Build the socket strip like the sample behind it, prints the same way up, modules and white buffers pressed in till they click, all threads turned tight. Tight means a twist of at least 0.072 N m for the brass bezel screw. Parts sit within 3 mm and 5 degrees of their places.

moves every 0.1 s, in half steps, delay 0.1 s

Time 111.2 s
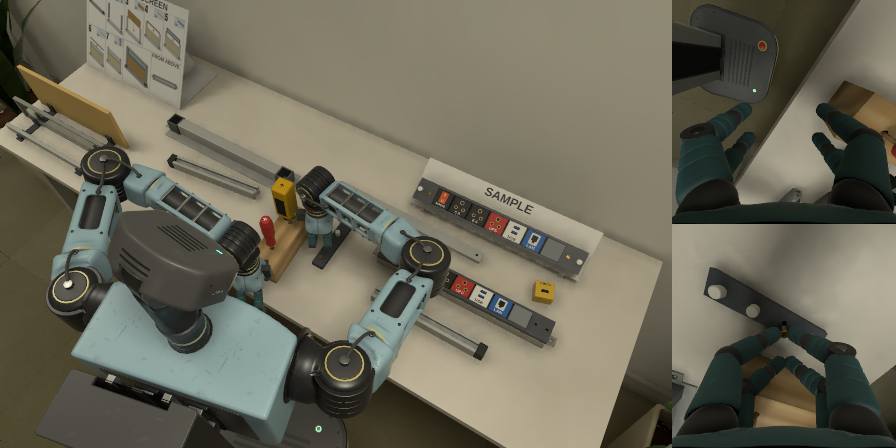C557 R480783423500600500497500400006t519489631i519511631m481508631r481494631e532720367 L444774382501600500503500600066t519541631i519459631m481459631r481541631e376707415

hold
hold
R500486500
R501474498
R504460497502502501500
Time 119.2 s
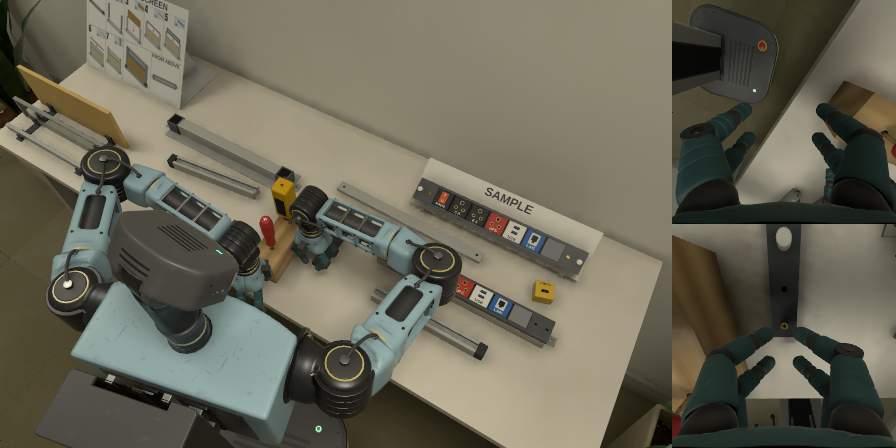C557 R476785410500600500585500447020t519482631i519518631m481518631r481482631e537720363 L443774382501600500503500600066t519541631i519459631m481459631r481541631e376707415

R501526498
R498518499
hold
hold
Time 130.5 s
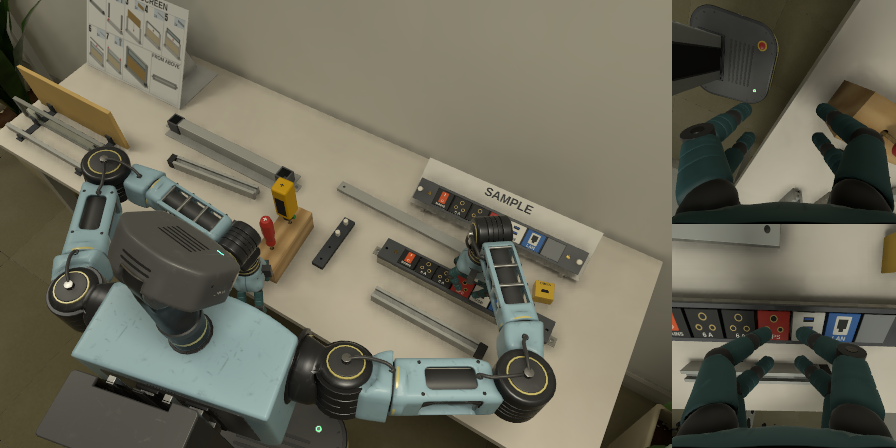C557 R566774386500600500587500451024t519480631i519520631m481520631r481480631e563711312 L444774382500600500503500600066t519541631i519459631m481459631r481541631e376707415

R334496598500632500500
R334498598502632501500
R334498598502630501500
R332498597502630501500
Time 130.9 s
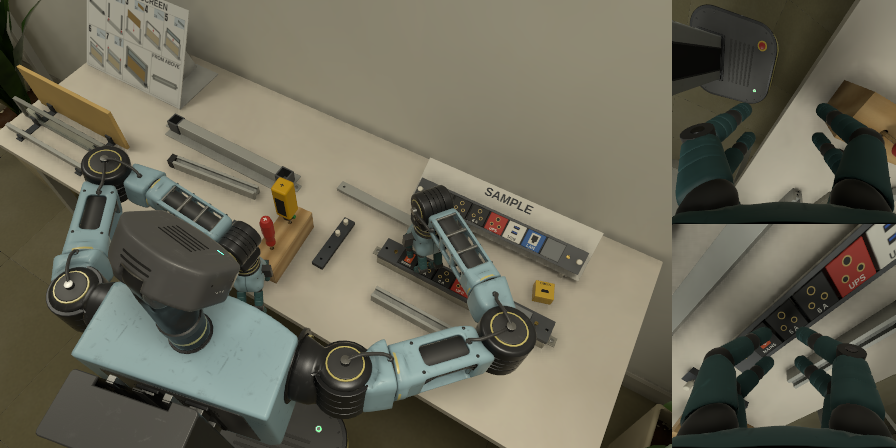C557 R536774405501600500523500403024t519480631i519520631m481520631r481480631e559714332 L444774382500600500503500600066t519541631i519459631m481459631r481541631e376707415

R332498597502630501500
R335496596502626501500
R342496591502620501500
R362498579502602501500
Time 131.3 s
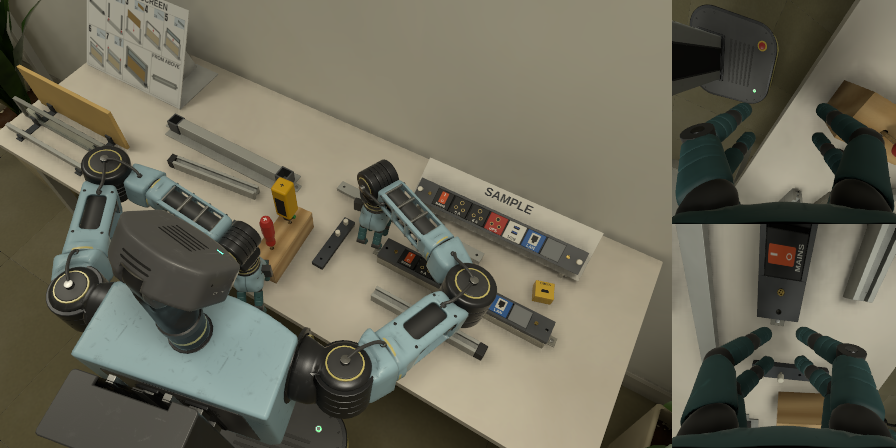C557 R509774421500600499452500412024t519480631i519520631m481520631r481480631e547718354 L444774382500600500503500600066t519541631i519459631m481459631r481541631e376707415

R386500565502582501500
R423512544502556501500
R453524527502536501500
R480534512
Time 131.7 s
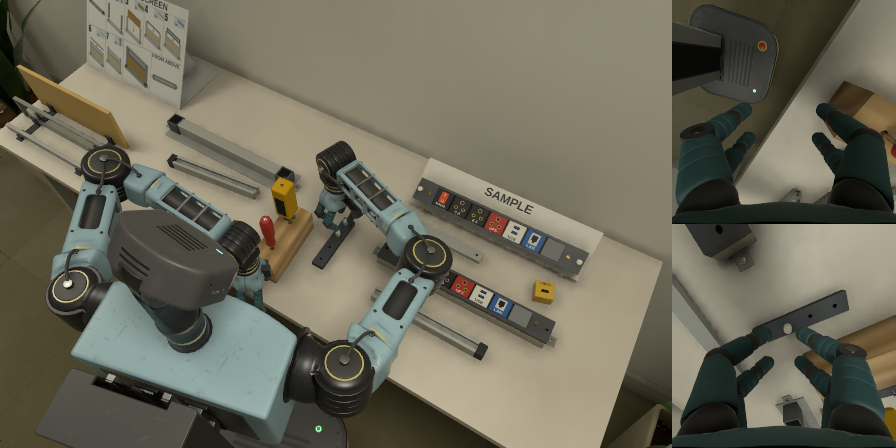C557 R489774433500600499416499446024t519480631i519520631m481520631r481480631e530719368 L443774382500600500503500600066t519541631i519459631m481459631r481541631e376707415

R494534503
R497524501
hold
hold
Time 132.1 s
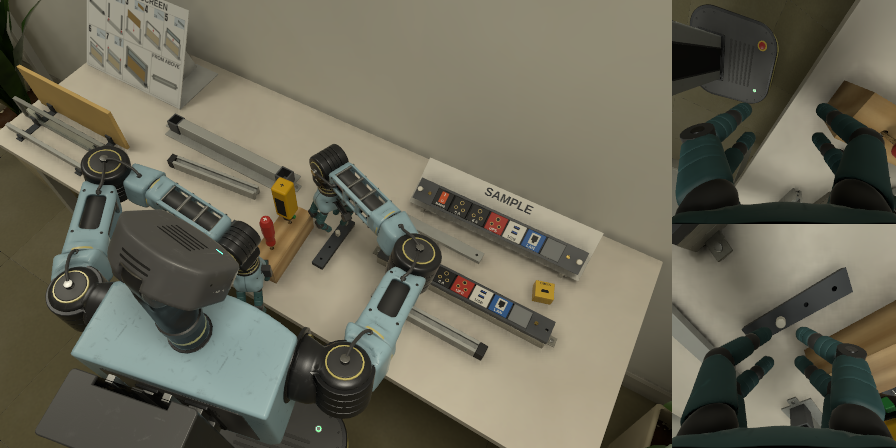C557 R487780435499600500412499453024t519480631i519520631m481520631r481480631e527722370 L444774382501600500503500600066t519541631i519459631m481459631r481541631e376707415

R501500498
hold
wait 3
R502498497
hold
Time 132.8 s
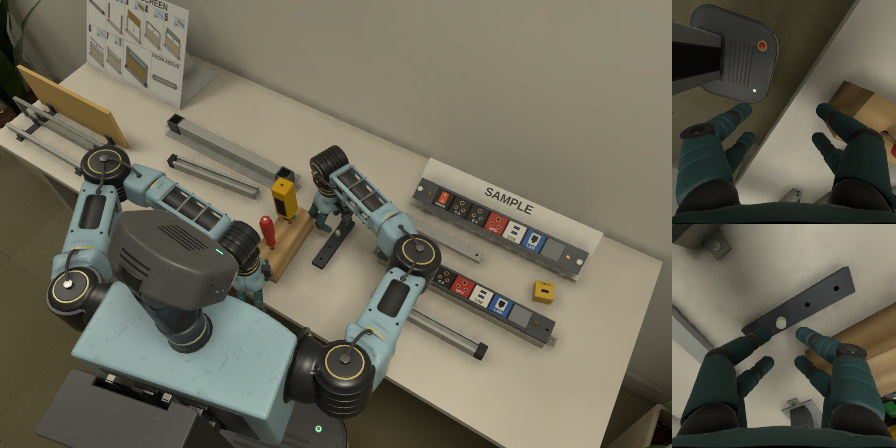C557 R487780435499600500412499453024t519480631i519520631m481520631r481480631e527722369 L443774382501600500503500600066t519541631i519459631m481459631r481541631e376707415

hold
R501500498
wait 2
R501512498501500498500
R503526499501502498500
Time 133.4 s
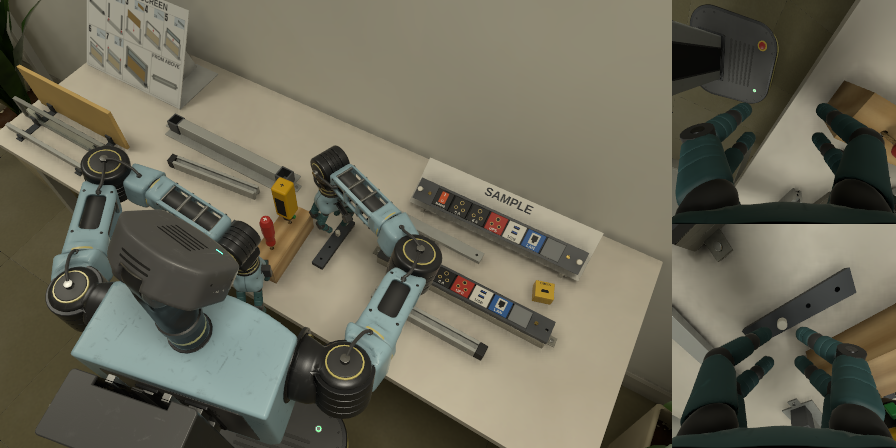C557 R487780435499600500412499453024t519480631i519520631m481520631r481480631e527722369 L443774382501600500503500600066t519541631i519459631m481459631r481541631e376707415

R503536499
R503536499
R501528498
R500518500
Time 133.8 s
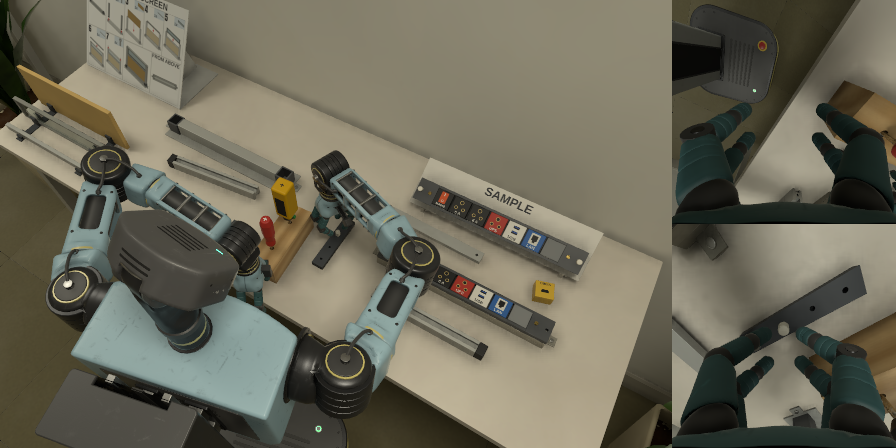C557 R487784435500600500412500453024t519480631i519520631m481520631r481480631e527724369 L443774382501600500503500600066t519541631i519459631m481459631r481541631e376707415

hold
hold
hold
hold
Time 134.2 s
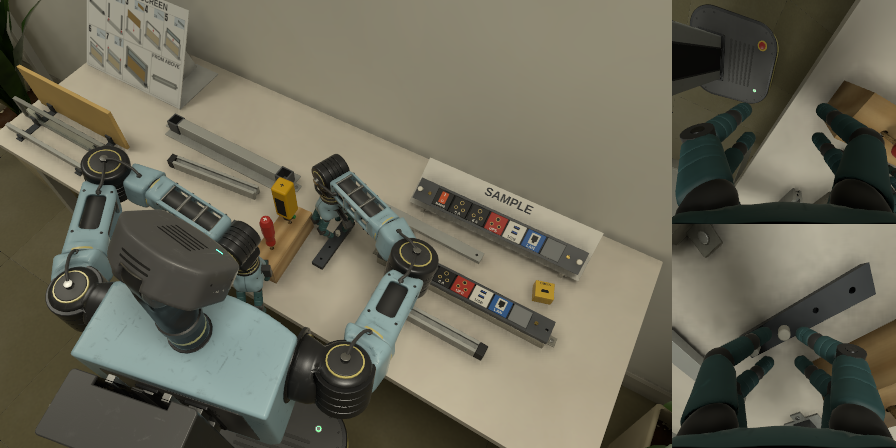C557 R488787435500600500412500453024t519480631i519520631m481520631r481480631e526725369 L443774382501600500503500600066t519541631i519459631m481459631r481541631e376707415

Rt500506500i500495500m500494500r500505500
hold
Rt500506500i500495500
Rt500506500i500495500m500494500r500505500
Rt500506500i500495500m500494500r500505500
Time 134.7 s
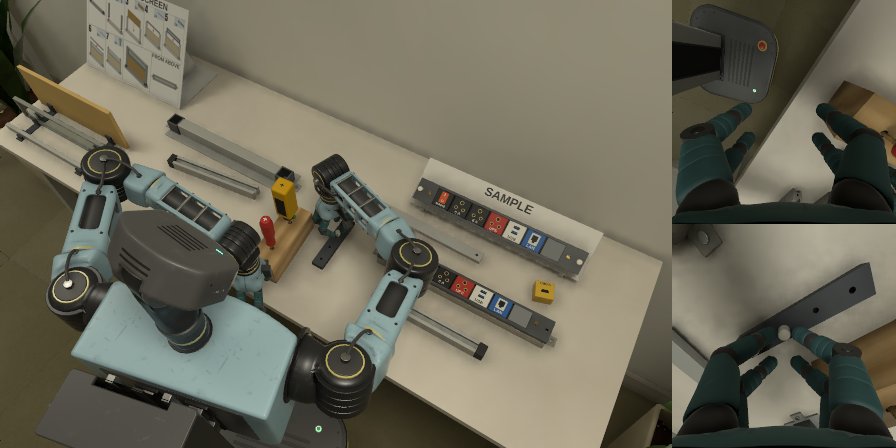C557 R487787435500600500412500453013t519486631i519516631m481515631r481485631e526725369 L443774382501600500503500600066t519541631i519459631m481459631r481541631e376707415

Rt500506500i500495500m500494500
Rt500500499i500499499m500494499r500505500
R499500497m500494500r500505500
Ri500499499
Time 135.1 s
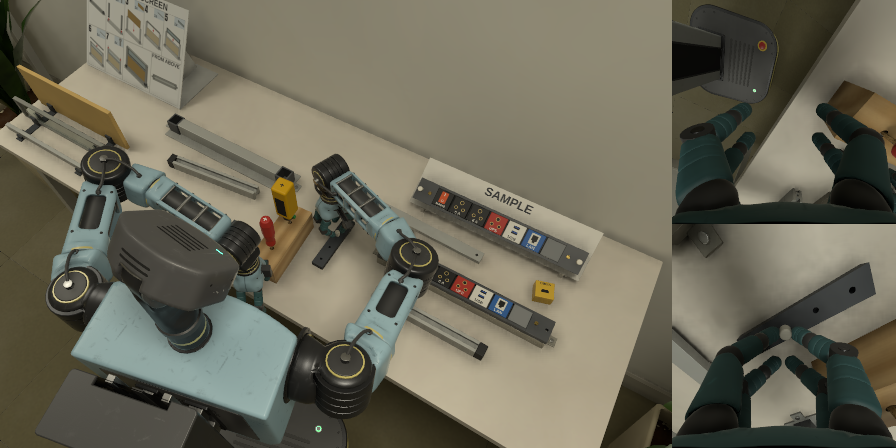C557 R488787435500600500412500453011t519488632i519515632m481508631r481490631e526725369 L443774382501600500503500600066t519541631i519459631m481459631r481541631e376707415

Rr500505500
Rt500503499i500496498m500497498r500503498
Rt500506498i500491497m500492496r500507496
Rt500509497i500486495m500488493r500512494
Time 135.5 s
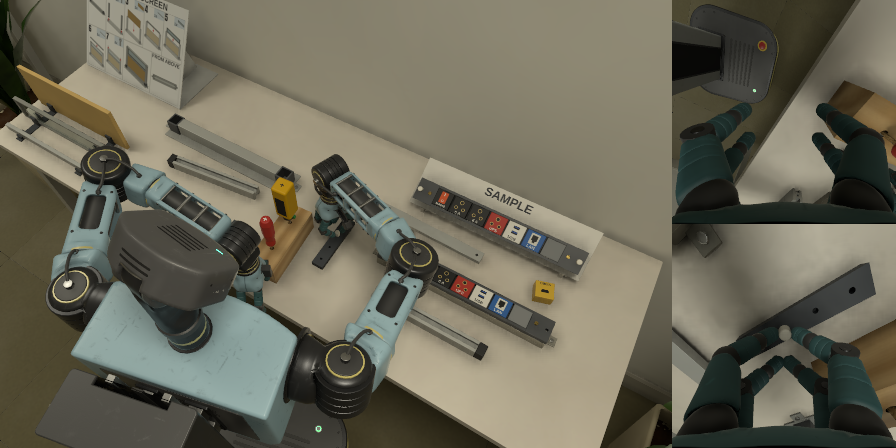C557 R487788435500600500412500453010t519488631i519514631m481506631r481492631e526725369 L443774382501600500503500600066t519541631i519459631m481459631r481541631e376707415

Ri500486495m500488494r500512494
R501496498t500509497i500487495
R501492498
R499486497
R499478497
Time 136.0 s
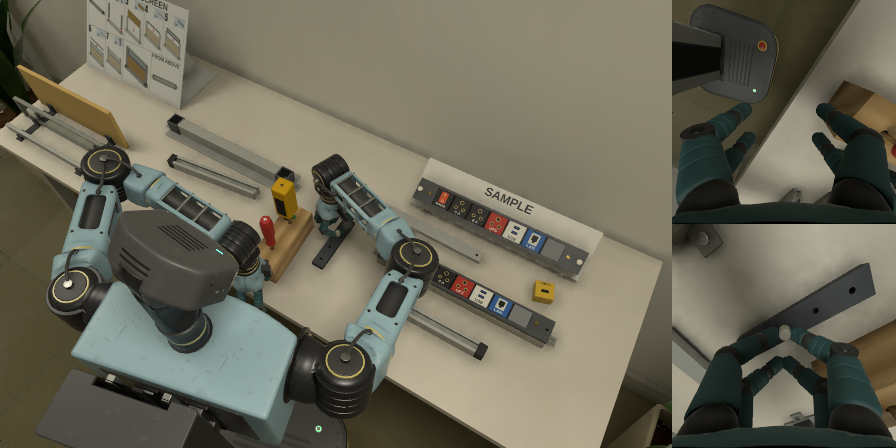C557 R488787435500600500412500453008t519489631i519513631m481505631r481493630e526725369 L443774382501600500503500600066t519541631i519459631m481459631r481541631e376707415

R499470497
R499464497
R498466499
hold
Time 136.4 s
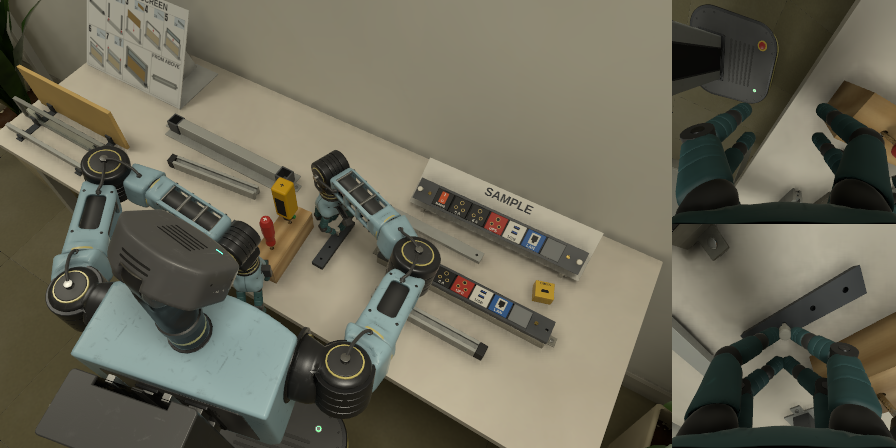C557 R488783435500600500411500453008t519489631i519513631m481505631r481493630e527723369 L444774382501600500503500600066t519541631i519459631m481459631r481541631e376707415

hold
hold
R501498498
hold
R501496498
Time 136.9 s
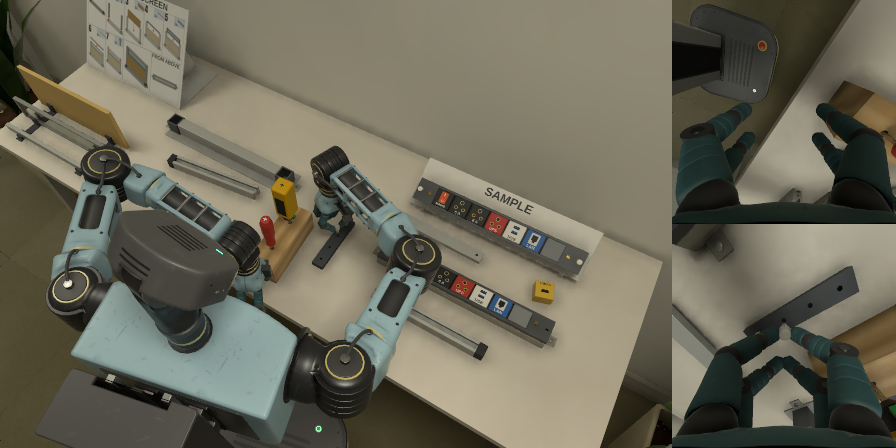C557 R487781435500600500412500453008t519489631i519513631m481505631r481493630e527722369 L444774382501600500503500600066t519541631i519459631m481459631r481541631e376707415

R499488497
R499476497
R506470494500496500500
R517468489500490500500
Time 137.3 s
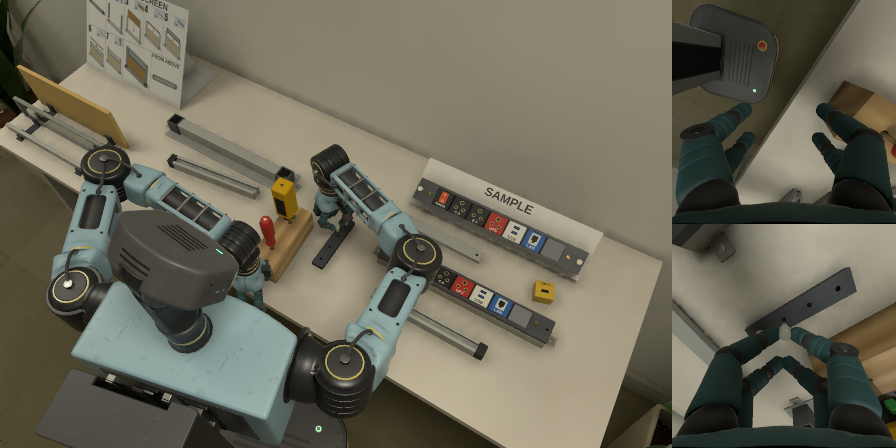C557 R488779435500600500412500453008t519489631i519513631m481505631r481493630e528721369 L444774382501600500503500600066t519541631i519459631m481459631r481541631e376707415

R539476478500478500500
R564484467500468500500
R590492454498454499500
R607494443498446499500
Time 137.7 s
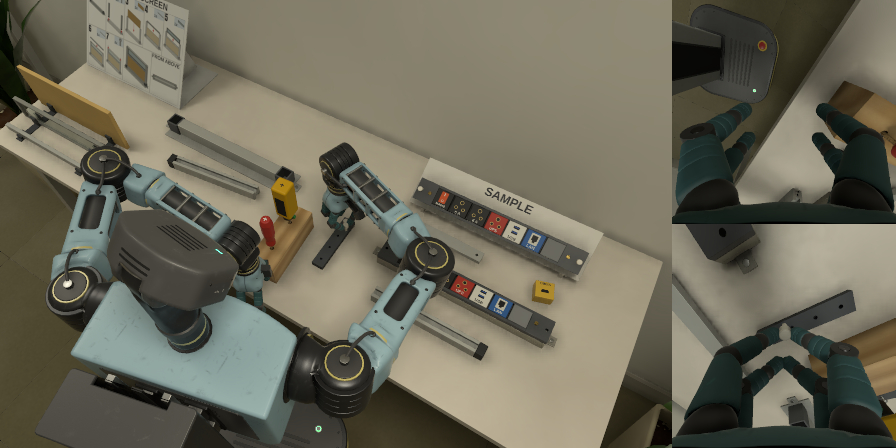C557 R493775432500600501416500445008t519489631i519513631m481505631r481493630e533720367 L443774382501600500503500600066t519541631i519459631m481459631r481541631e376707415

R610494442498442499500e577486431
R601494446498448499500e566486434
R576494458498460499500e547488448
R552496472498472499500e530490466
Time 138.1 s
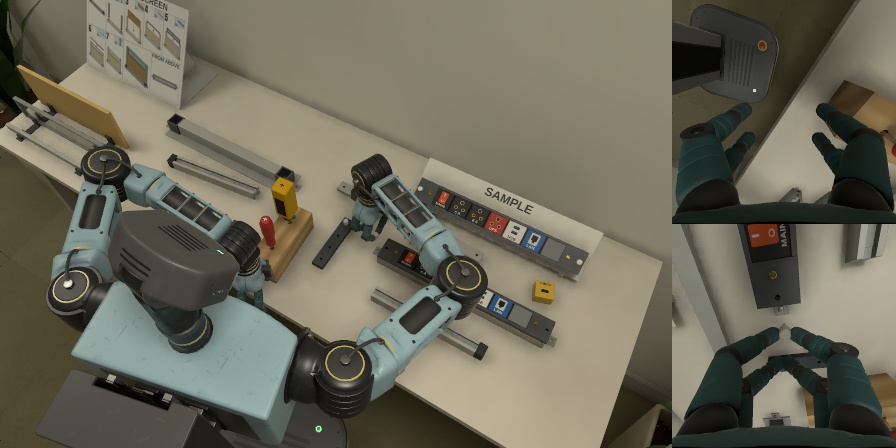C557 R512774423500600500439501420008t519489631i519513631m481505631r481493630e545718356 L444774382501600500503500600066t519541631i519459631m481459631r481541631e376707415

R528496483e515496481
hold
R502498497500498500500
hold
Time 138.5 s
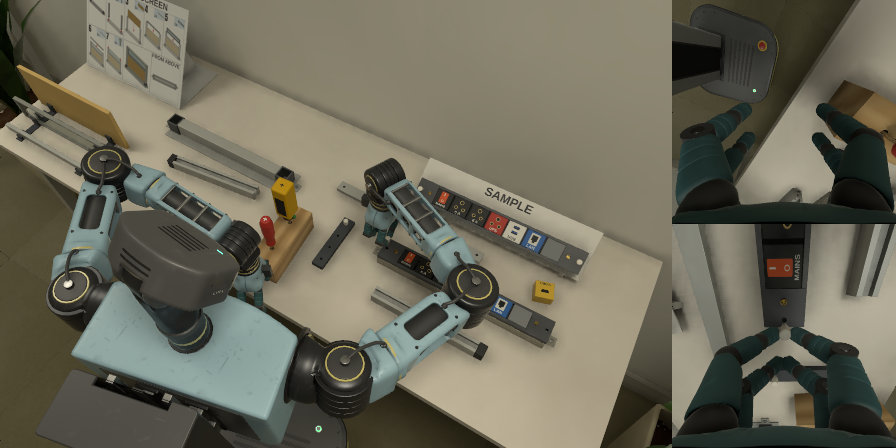C557 R517774420500600500447500415008t519489631i519513631m481505631r481493630e549717351 L444774382500600500503500600066t519541631i519459631m481459631r481541631e376707415

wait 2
R501506498
R501514498
R501520498
R501520498
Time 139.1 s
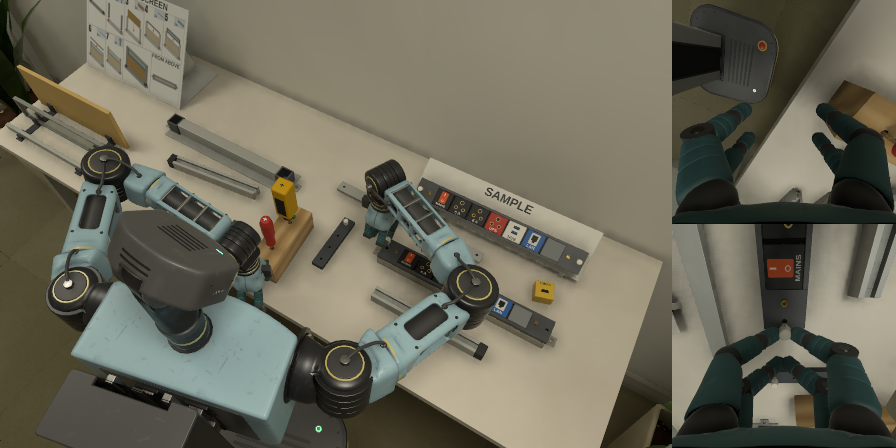C557 R517775420500600500447500415008t519489631i519513631m481505631r481493630e549717351 L444774382500600500503500600066t519541631i519459631m481459631r481541631e376707415

R498518499
R496514500
R496510500
R498508499
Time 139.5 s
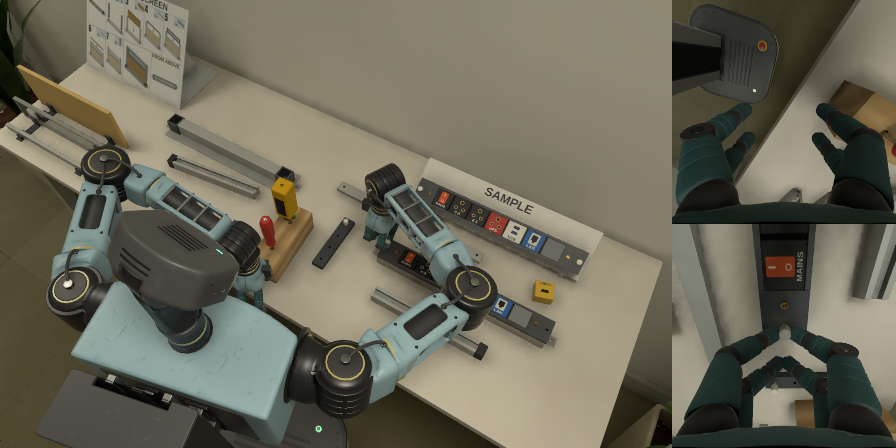C557 R517778420500600500447500415008t519489631i519513631m481505631r481493630e549719351 L444774382500600500503500600066t519541631i519459631m481459631r481541631e376707415

hold
hold
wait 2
R497504498
R498508499
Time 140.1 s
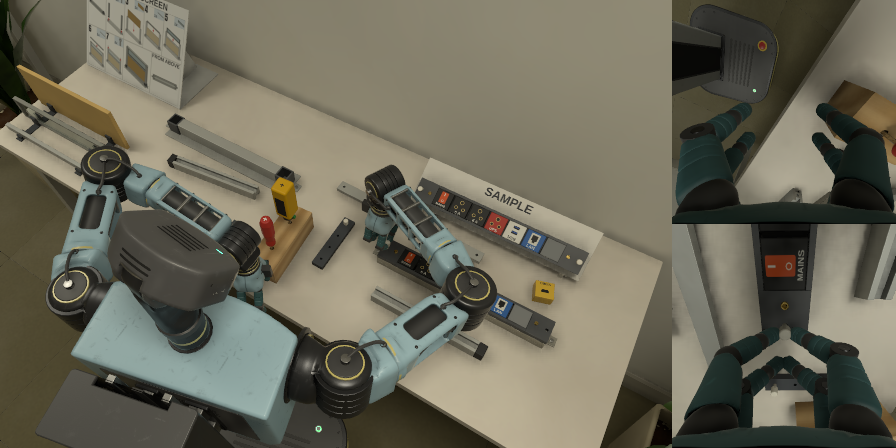C557 R517779420500600500447500415008t519489631i519513631m481505631r481493630e549719351 L444774382500600500503500600066t519541631i519459631m481459631r481541631e376707415

R498514499
R498516499t500506497i500491496m500491495r500508496
R498514499t500502499i500497499m500497499r500503499
Rt500499500i500501500m500501500r500499500
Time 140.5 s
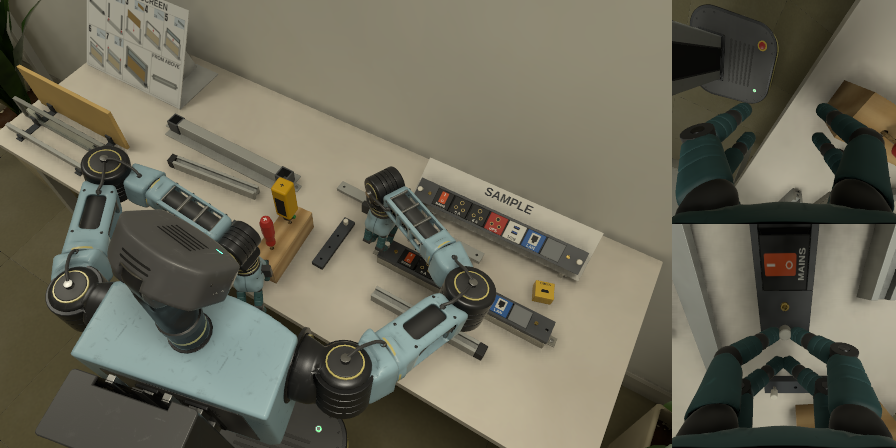C557 R517781420500600500447500415008t519489631i519513631m481505631r481493630e549720351 L444774382500600500503500600066t519541631i519459631m481459631r481541631e376707415

Rt500497500i500503500m500503500r500497500
Rt500495500i500505500m500505500r500495500
R499498497t500492500i500508500m500511500r500491500
Rt500495500i500504500
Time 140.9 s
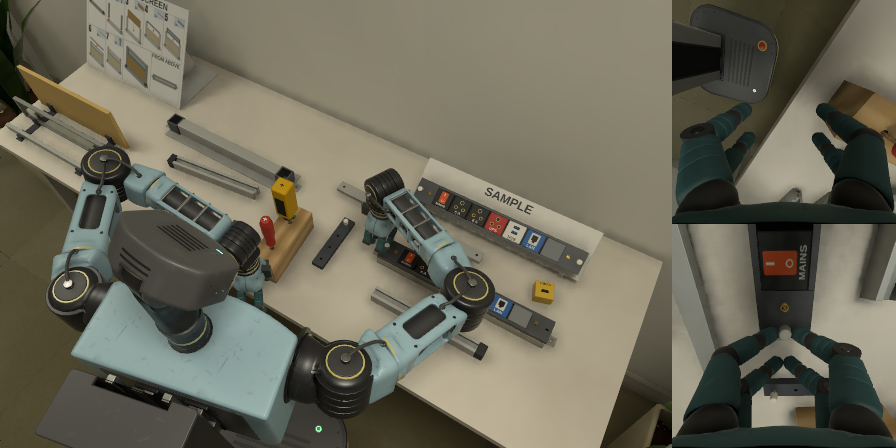C557 R517782420500600500447500415013t519487631i519516631m481507631r481491631e549720351 L444774382500600500503500600066t519541631i519459631m481459631r481541631e376707415

Ri500500499m500508500
Ri500498500r500497500
R498492499
R498486499m500501500
